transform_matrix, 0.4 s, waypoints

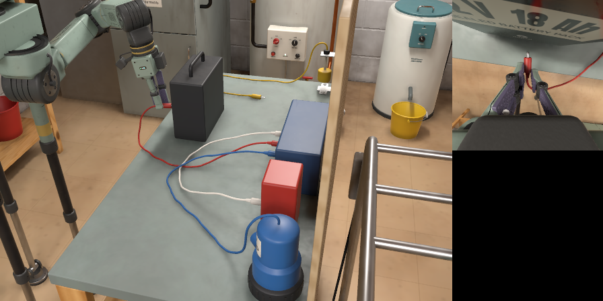R 524 129 69, 17 3 -98, 15 -99 0, 12. Base. Camera 1033 -943 694, -24 79 -56, 96 27 -2
matrix: 0.973 0.151 0.173 0.524 0.148 -0.989 0.026 0.129 0.175 0.000 -0.985 0.069; gripper: 0.012
base: 0.000 0.000 0.000

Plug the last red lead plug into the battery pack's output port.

matrix: 0.984 0.006 0.179 0.529 0.005 -1.000 0.002 0.146 0.179 -0.001 -0.984 0.062; gripper: 0.000
